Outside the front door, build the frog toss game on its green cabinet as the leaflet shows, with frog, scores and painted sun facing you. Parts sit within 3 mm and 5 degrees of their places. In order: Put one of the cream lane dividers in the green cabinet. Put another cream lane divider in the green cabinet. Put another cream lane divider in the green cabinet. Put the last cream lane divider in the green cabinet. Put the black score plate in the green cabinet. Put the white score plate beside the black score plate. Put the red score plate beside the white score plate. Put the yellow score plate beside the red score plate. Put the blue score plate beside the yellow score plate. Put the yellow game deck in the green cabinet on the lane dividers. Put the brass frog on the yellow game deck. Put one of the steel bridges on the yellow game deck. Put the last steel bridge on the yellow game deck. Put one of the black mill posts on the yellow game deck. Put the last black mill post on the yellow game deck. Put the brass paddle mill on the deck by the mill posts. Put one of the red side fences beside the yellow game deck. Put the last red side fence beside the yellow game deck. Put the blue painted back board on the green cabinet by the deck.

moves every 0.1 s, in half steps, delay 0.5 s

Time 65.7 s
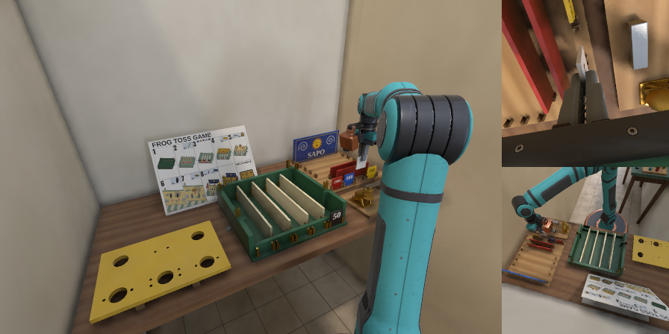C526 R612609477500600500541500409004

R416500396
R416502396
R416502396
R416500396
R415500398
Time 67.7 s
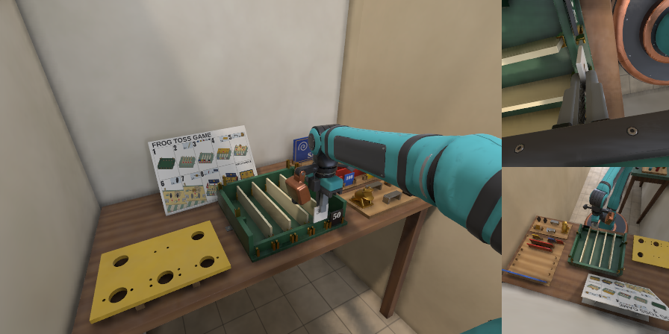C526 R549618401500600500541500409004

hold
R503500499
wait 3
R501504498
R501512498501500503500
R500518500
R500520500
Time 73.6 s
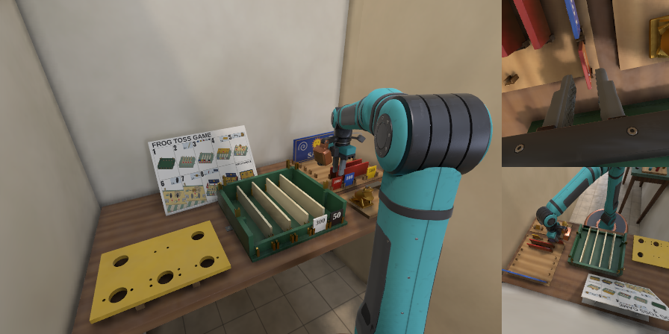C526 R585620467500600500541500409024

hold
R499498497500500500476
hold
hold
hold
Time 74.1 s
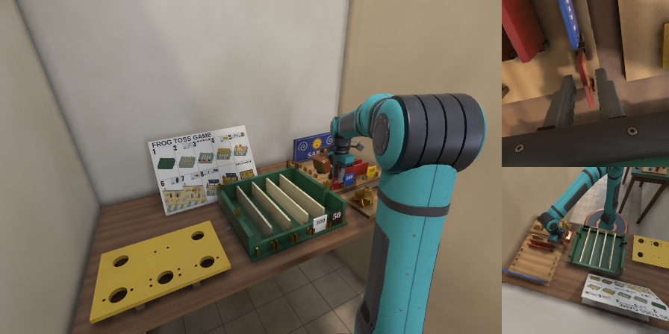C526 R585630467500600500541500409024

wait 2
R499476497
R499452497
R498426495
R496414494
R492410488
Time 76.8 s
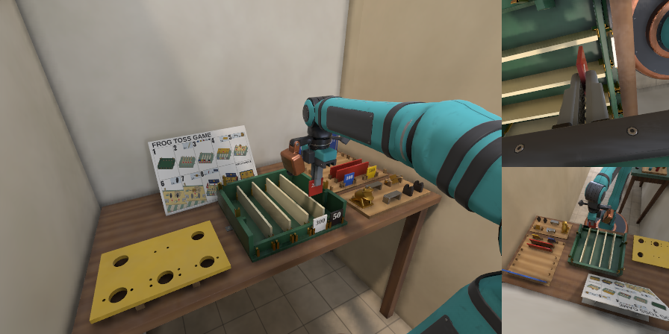C526 R546601411501600500541500409004

R492560490
R499536497
R501516498
hold
hold
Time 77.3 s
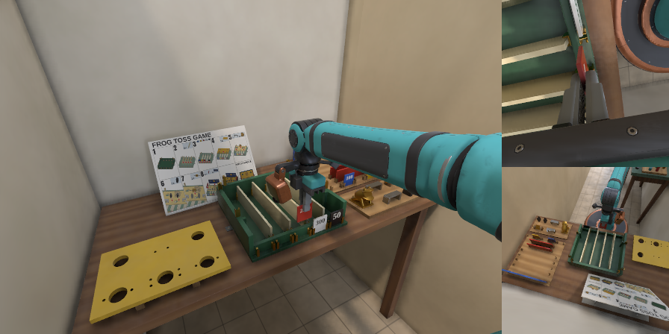C526 R535613395500600500541500409004

hold
hold
hold
R503498499
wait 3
R500506500
R500514500
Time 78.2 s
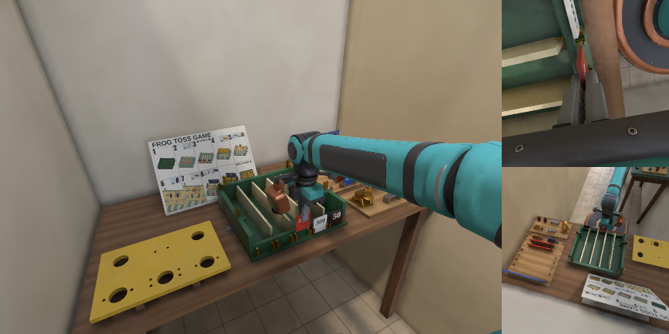C526 R534620394500600500541500409004

R500520500
R501522498
R501528498
R501534498
R501530498
R501520498500500500520
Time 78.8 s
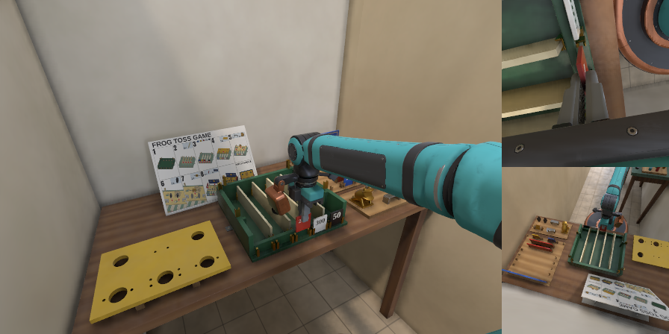C526 R534621394500600500541500409004

R501508498
hold
hold
hold
hold
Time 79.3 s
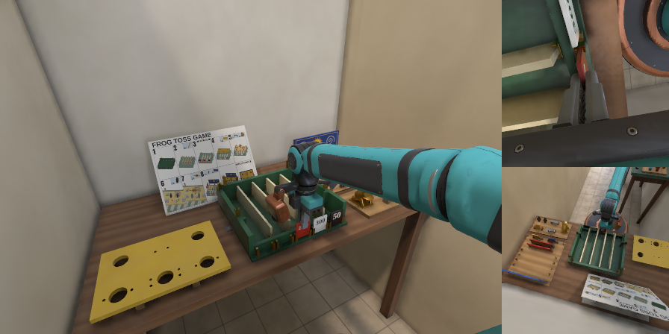C526 R534628394500600500541500409004

hold
R501476498
R500450500
R505420504
R511406509
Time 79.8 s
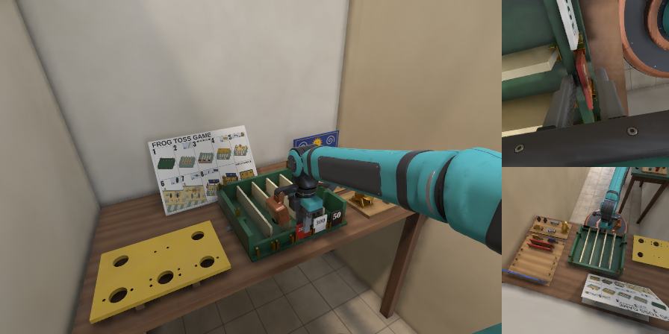C526 R534629394500600500541500409024

R527404523
R542412539
R563436559
R578460575
R589486584
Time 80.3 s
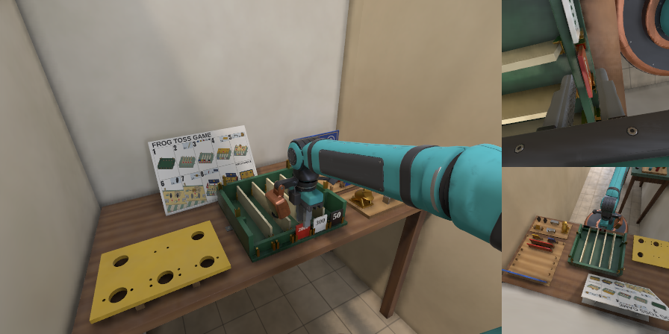C526 R534622394500600500541500409024

R594504589
R595514590
R596518590
R596518590
R596518588
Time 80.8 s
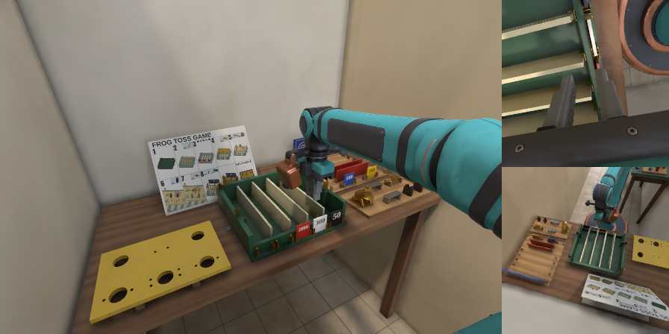C526 R544605404499600500541500409024

R596518589
R596518590
R596520589
R596520589
R596518589
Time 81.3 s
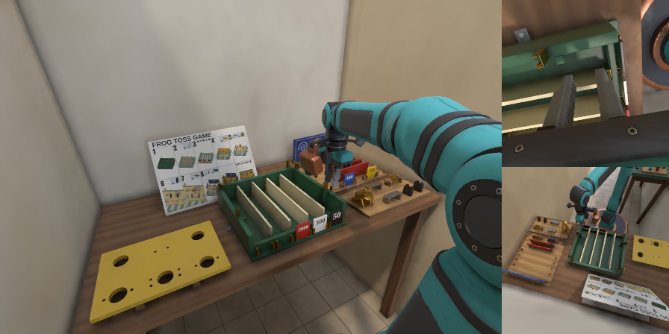C526 R565607425499600499541500409024

R594518589
R594518589
R594518589
R594518589
R592518588
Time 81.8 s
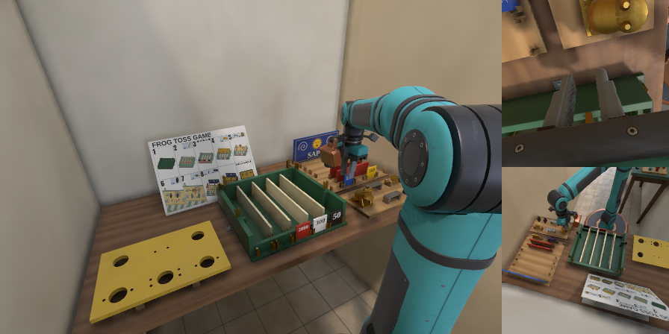C526 R586611445499600499541500409024

R592518588
R590518587
R583516577
R571512565
R550506545
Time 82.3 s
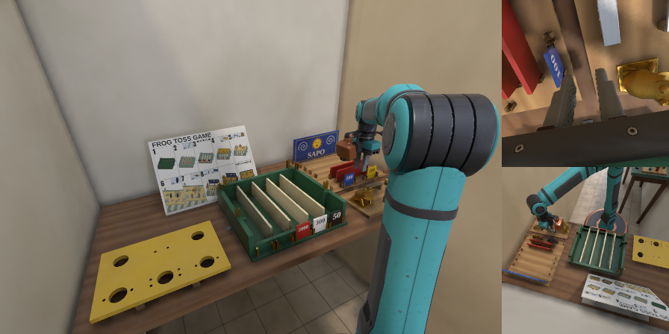C526 R607615465499600499541500409024

R531502529
R514500513
hold
hold
hold
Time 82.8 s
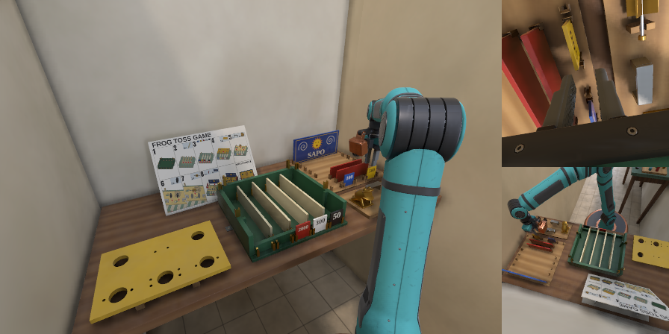C526 R627620484499600499541500409024

hold
hold
hold
R497496497
hold
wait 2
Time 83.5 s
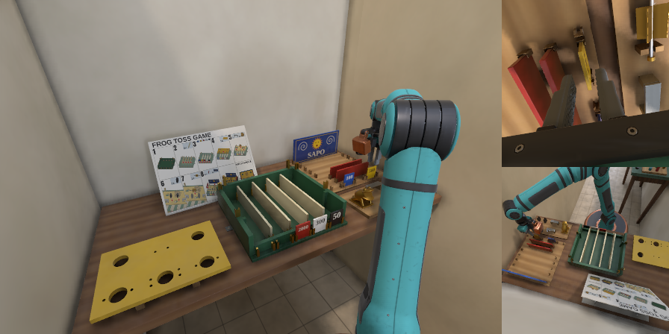C526 R631620488500600500541500409024

R499516497
R498536499
R498548499
R498546499
R499528497
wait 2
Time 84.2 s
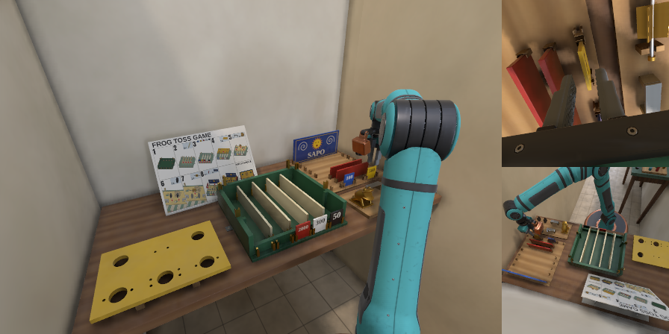C526 R631622488500600500541500409024

R499496497500500500476
hold
R499498497
hold
hold
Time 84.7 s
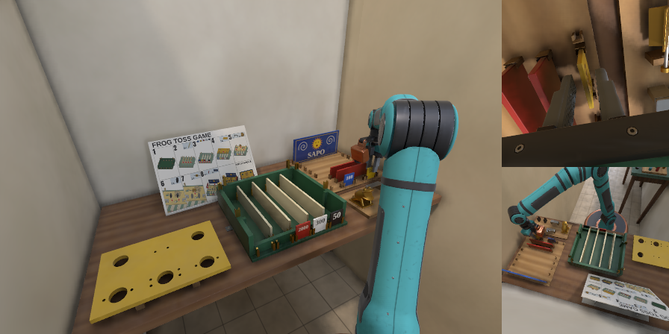C526 R631630488500600500541500409024

hold
R499476497
R499452497
R498424495
R494414493
R486410487
R477412478
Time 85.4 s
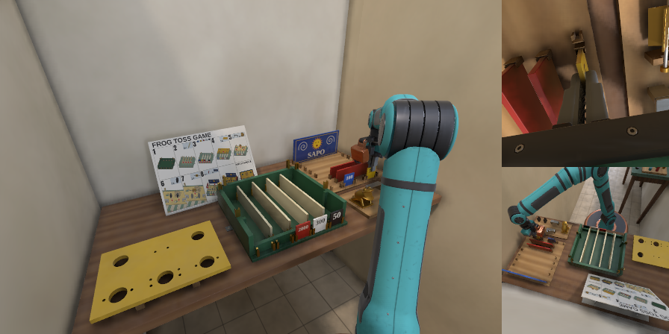C526 R631630488500600500541500409004

R462418463
R446426449
R427444434
R415462422
R407480414
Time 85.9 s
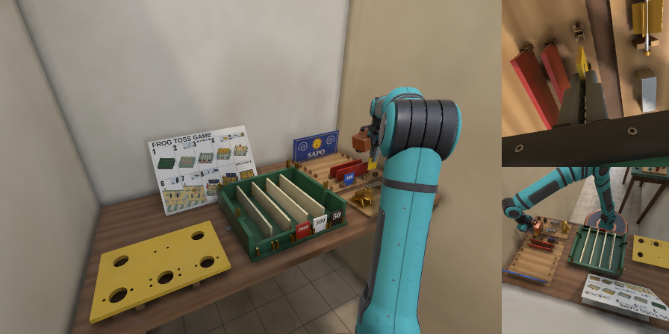C526 R630615487500600500541500409004

R404490410
R404494411
R404496412
R404496412
R402496412
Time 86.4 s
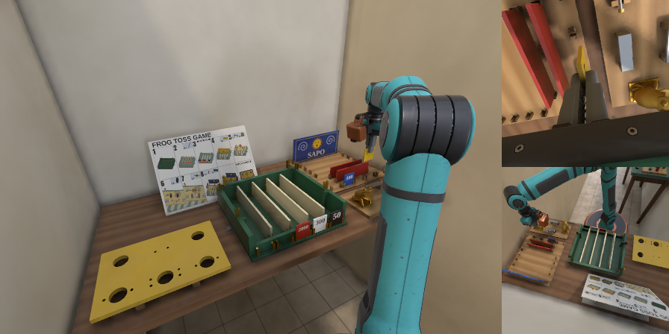C526 R617601476500600500541500409004

R403496410
R403496410
R404496412
R404496412
R404496412
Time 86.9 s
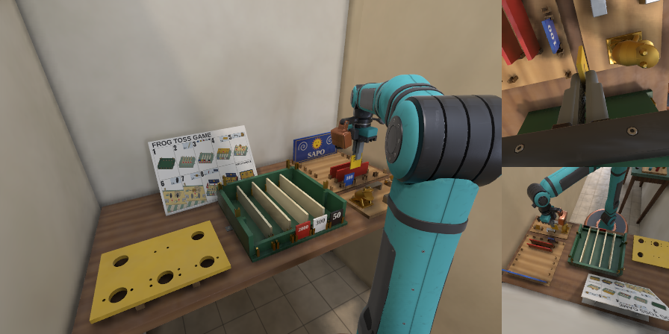C526 R596600456500600500541500409004

R404496411
R404496411
R404498412
R404498412
R404496412
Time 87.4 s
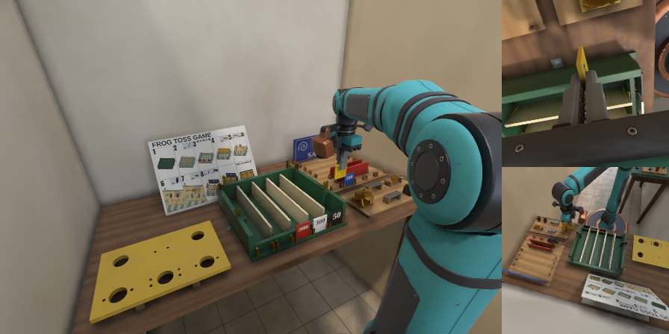C526 R574600437501600500541500409004

R403496412
R404496412
R403502412
R405510413
R415528422
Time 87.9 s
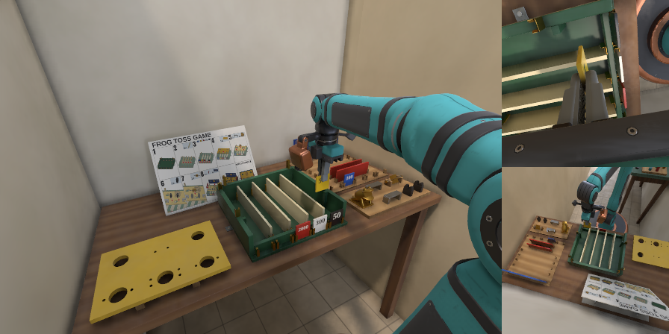C526 R552600417501600500541500409004

R427546434
R445566451
R464578468
R481572483
R493560492
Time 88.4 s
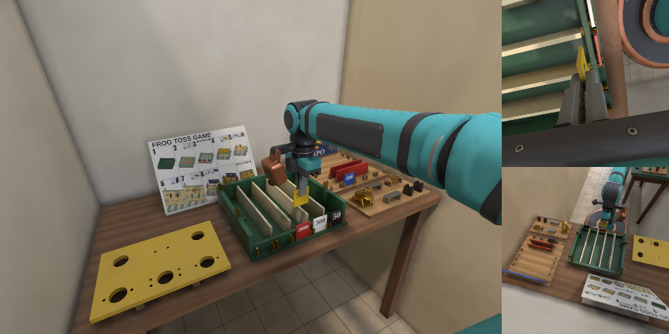C526 R531601398501600500541500409004

R497534497
hold
R500500500502500501500
hold
R501498498
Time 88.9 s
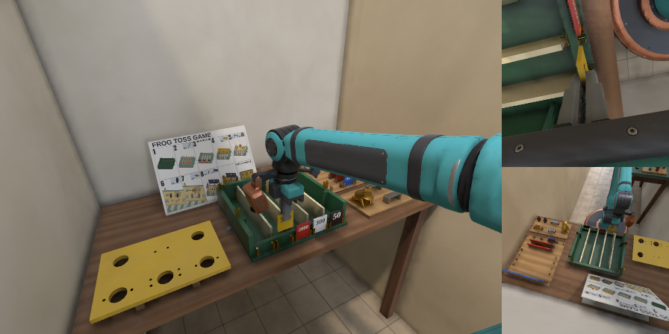C526 R519615387500600500541499409004

hold
hold
hold
R503500499
hold
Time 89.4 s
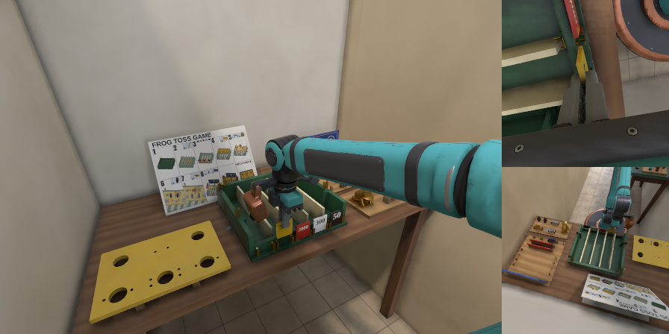C526 R519619387500600500541500409004

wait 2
R500506500
R500512500499500502500
R500518500
R501522498
R501530498
R501536498
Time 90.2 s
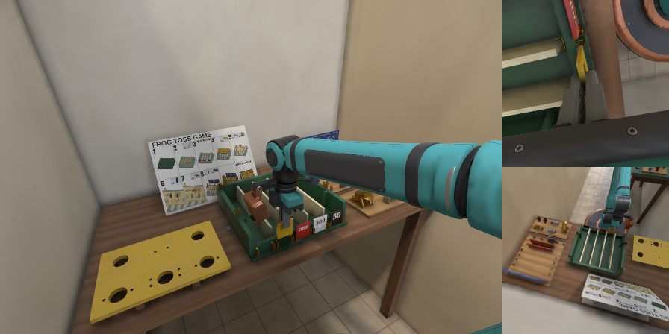C526 R519620387500600500541500409004

R501530498
R501520498500500500520
hold
hold
hold
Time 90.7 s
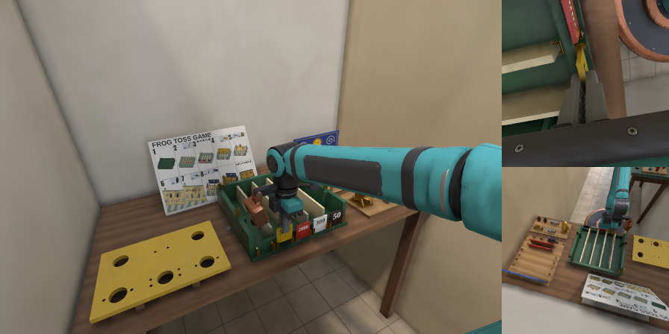C526 R519625387499600500541500409004

hold
hold
hold
hold
R501476498
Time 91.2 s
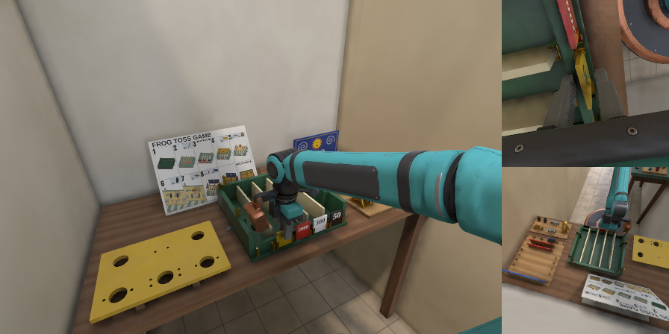C526 R519629387499600500541500409024

R502452501
R508426506
R519414517
R537420539
R557436559
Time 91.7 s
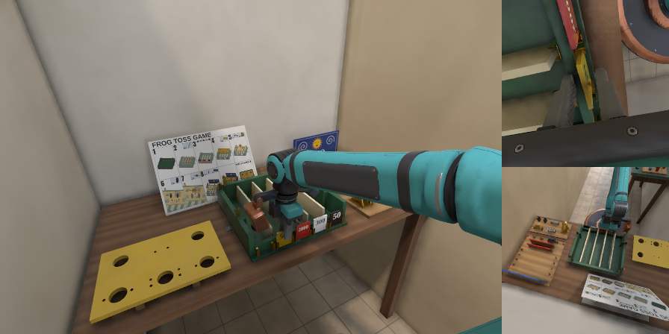C526 R519629387499600500541500409024

R573460577
R582480585
R588492591
R589496593
R590496591
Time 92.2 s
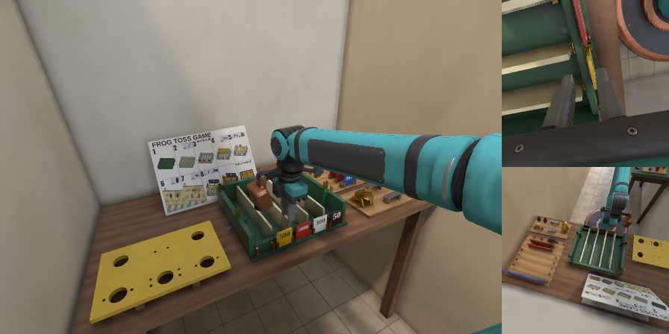C526 R523613392499600500541500409024

R588496591
R588496591
R588496591
R588496592502500496500
R588496592
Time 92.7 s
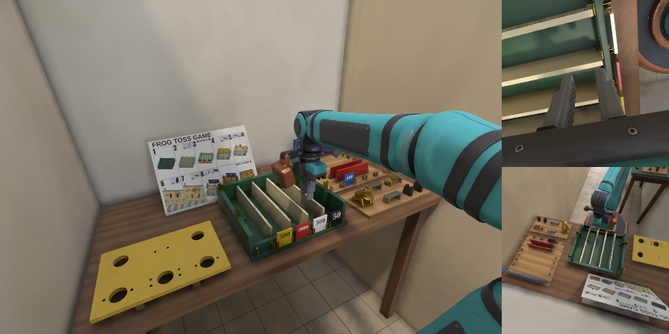C526 R541609411498600499541500409024

R588496592
R589496591
R588496591
R589496591
R588496592
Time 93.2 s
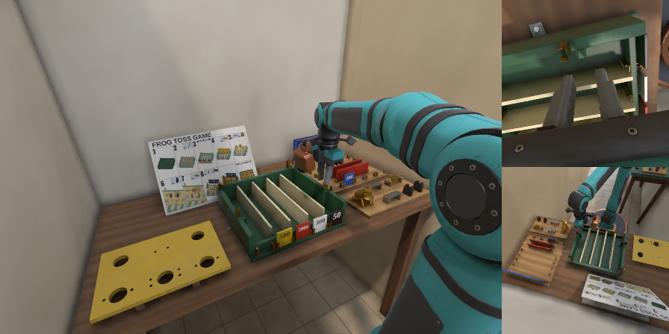C526 R561608432499600499541500409024

R586498592
R585504589
R582516585
R567536570
R548556550
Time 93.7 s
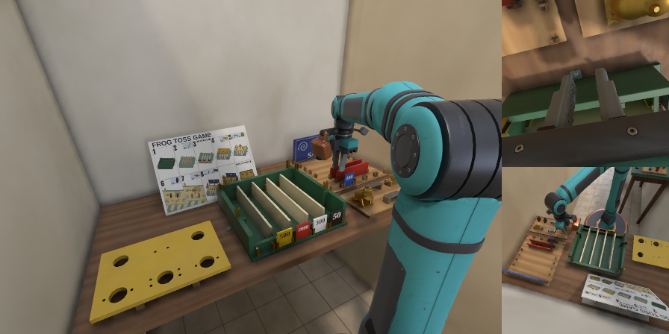C526 R580607453499600499541500409024

R526562525
R511554509
R502534501
hold
hold
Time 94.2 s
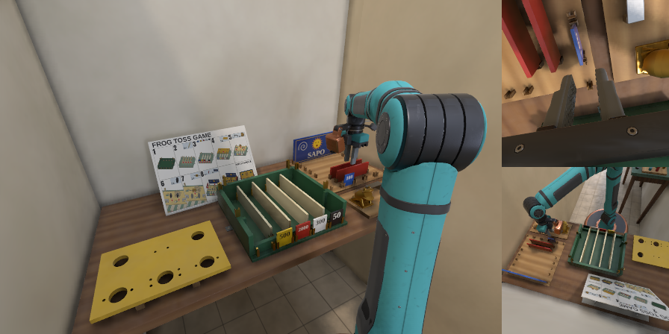C526 R598611472499600499541500409024

hold
hold
hold
hold
R499496497
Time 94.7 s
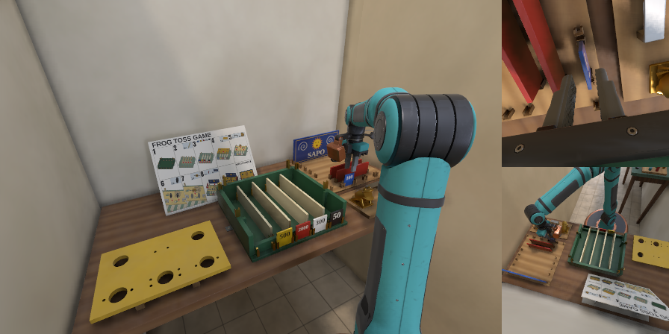C526 R600620474500600500541500409024

hold
hold
R499516497
R499536497503500499500
R499548497
R499544497
R499528497
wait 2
R499496497500500500476
hold
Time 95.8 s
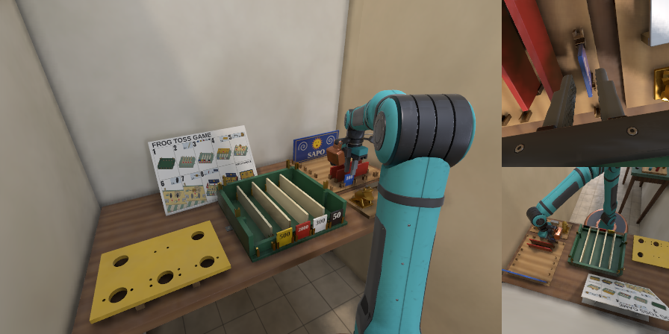C526 R600626474500600500541500409024

hold
hold
hold
hold
R499476497
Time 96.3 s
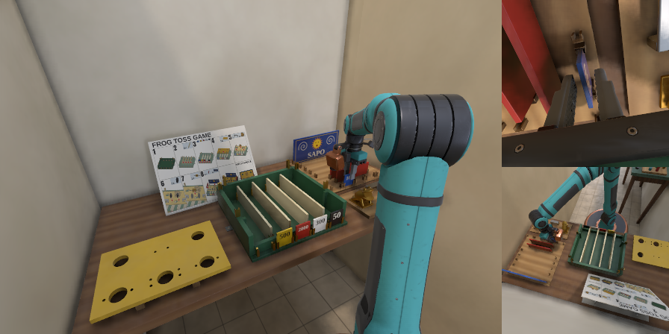C526 R600630474500600501541501409012

R499452497
R498426495
R496414494
R490410489
R483412484
R475416473
R466420465
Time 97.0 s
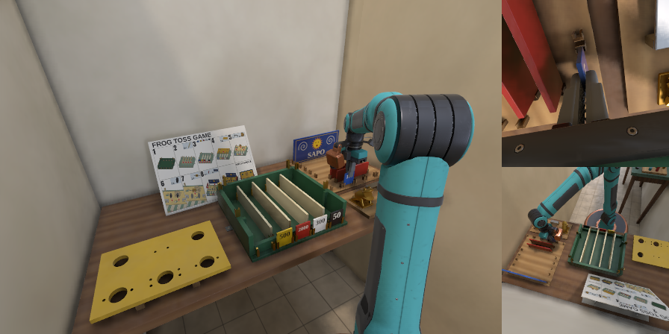C526 R600626474500600501541500409004

R447430447
R431440434
R418460419
R412476412
R410492409
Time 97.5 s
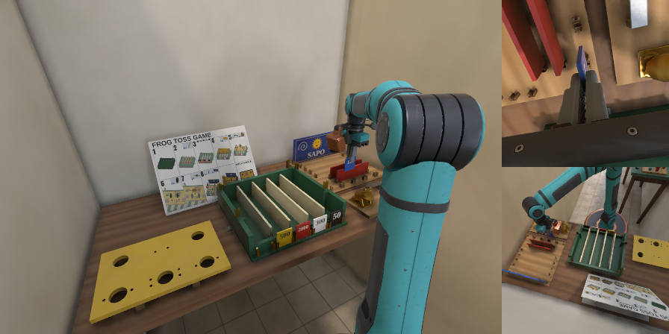C526 R598608472500600501541501409004

R407500410
R407506410
R407506410
R408506408
R408506408
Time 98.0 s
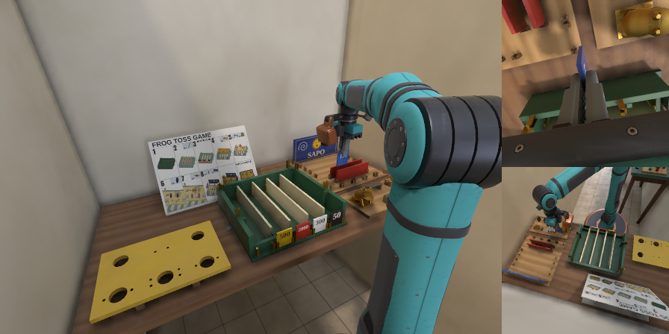C526 R583596457501600501541500409004

R408506408
R408506408
R408506408
R407506410
R407506410
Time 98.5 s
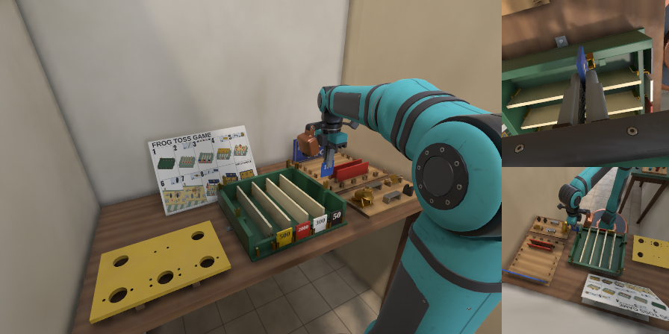C526 R562597437501600501541500409004

R407508410
R408506408
R408508408
R407506410
R409512411
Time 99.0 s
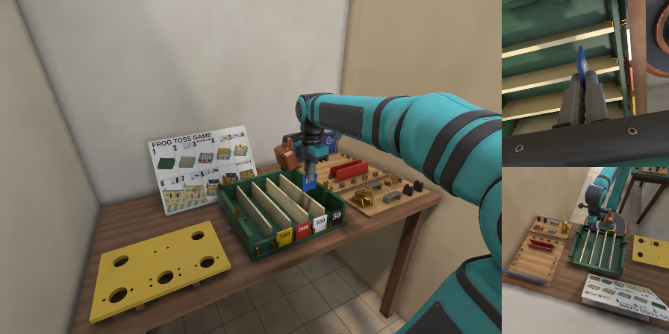C526 R541599417501600501541500409004

R413524415
R423540423
R441560441
R459572460
R477572479
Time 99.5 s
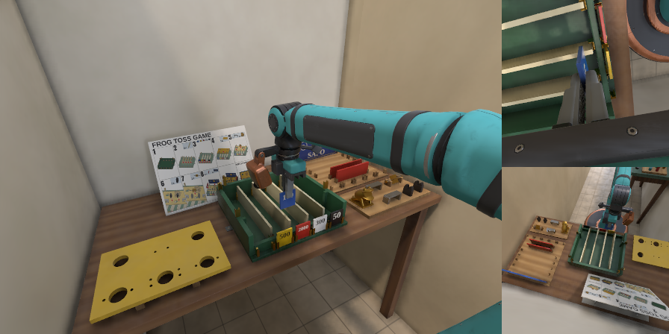C526 R520601397501600501541501409004

R491560491
R497536497
hold
R501502498
hold
